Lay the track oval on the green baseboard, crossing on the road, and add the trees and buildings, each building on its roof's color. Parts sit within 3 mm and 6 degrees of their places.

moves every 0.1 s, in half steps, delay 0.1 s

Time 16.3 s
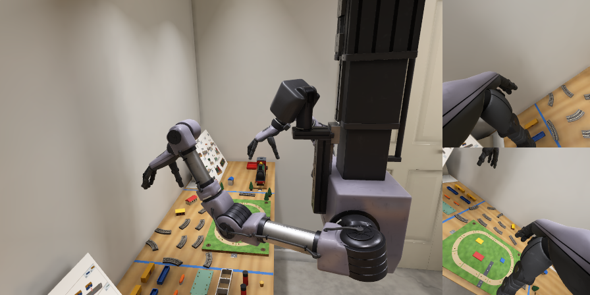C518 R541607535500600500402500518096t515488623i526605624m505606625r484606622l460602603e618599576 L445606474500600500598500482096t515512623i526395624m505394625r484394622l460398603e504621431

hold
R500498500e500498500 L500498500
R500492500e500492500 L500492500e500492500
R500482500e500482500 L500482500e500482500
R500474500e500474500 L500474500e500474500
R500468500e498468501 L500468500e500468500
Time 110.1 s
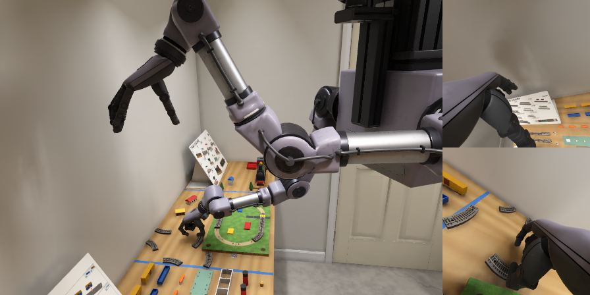C518 R460684504500600500406500533020t515523609i523570610m505543574r489540566l473537559e564622494 L459533394500600500597500524096t515512623i526395624m505394625r484394622l460398603e531548379

R500518500
hold
R500508502
R493506503
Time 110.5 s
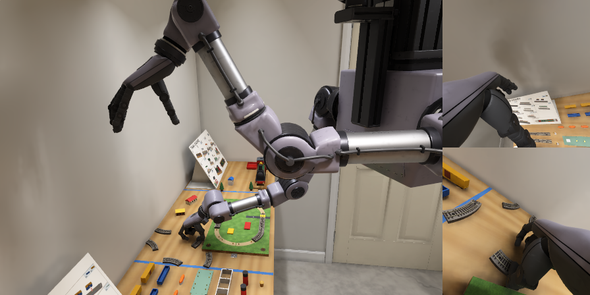C518 R460687504500600499405500533019t515523607i523570610m505543574r489540566l473537559e563622492 L459533394500600500597500524096t515512623i526395624m505394625r484394622l460398603e531548379

R486506507t500499502
R479506512
R474506515
R474506513t500499503
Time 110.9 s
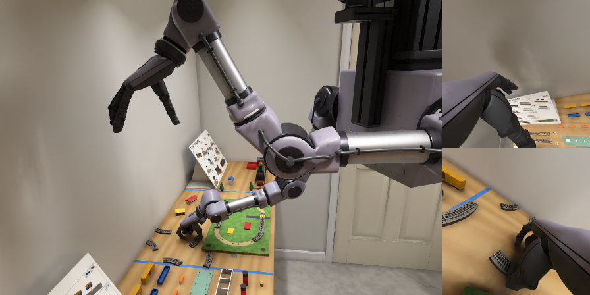C518 R456687505500600499405500533020t516522607i523570610m505543574r489540566l473537559e559620492 L459533394500600500597500524096t515512623i526395624m505394625r484394622l460398603e531548379

R479506512
R486508509
R492508506
Rt499501503
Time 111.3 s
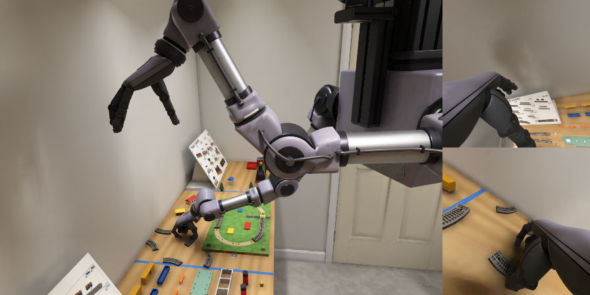C518 R451687507500600499405500533021t516521608i523570610m505543574r489540566l473537559e553618492 L459533394500600500597500524096t515512623i526395624m505394625r484394622l460398603e531548379

R503504503
R506494501
R513484499502502500500
R525478498501506502500t500499500
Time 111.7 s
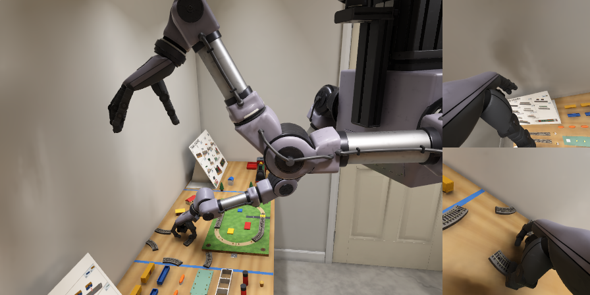C518 R451686508500600499405501533019t515523610i523570610m505543574r489540566l473537559e553618492 L459533394500600500597500524096t515512623i526395624m505394625r484394622l460398603e531548379

R530480497501508502500t500500498
R525488498
R513492497500504500500
hold
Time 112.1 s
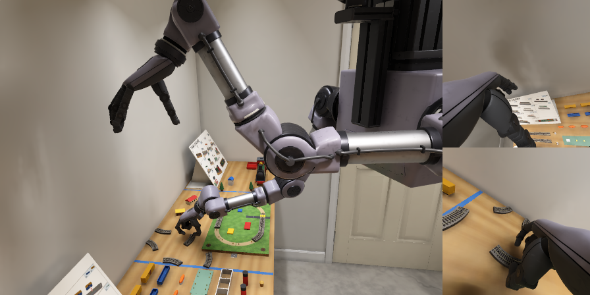C518 R456683507499600500407499537020t515522609i523570610m505543574r489540566l473537559e560620494 L459533394500600500597500524096t515512623i526395624m505394625r484394622l460398603e531548379

R502500499500500500500
hold
hold
hold
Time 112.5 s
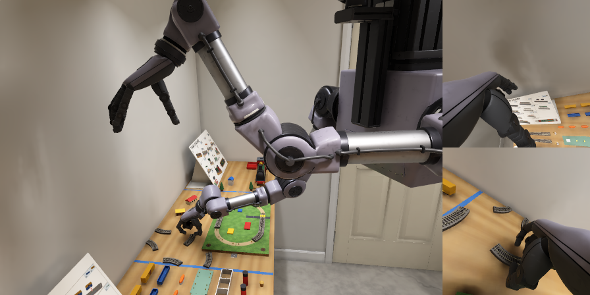C518 R457682507499600500407499538020t515522609i523570610m505543574r489540566l473537559e561621494 L459533394500600500597500524096t515512623i526395624m505394625r484394622l460398603e531548379

R499524498500502500500
R499544496
R499540496500502500500
R498522500
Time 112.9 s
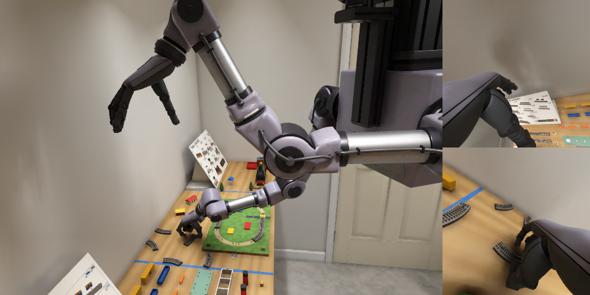C518 R457687506499600500408499538020t515522609i523570610m505543574r489540566l473537559e560621492 L459533394500600500597500524096t515512623i526395624m505394625r484394622l460398603e531548379

hold
R502504499
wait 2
Rt501503500i500497500
Rt500507500i499493500
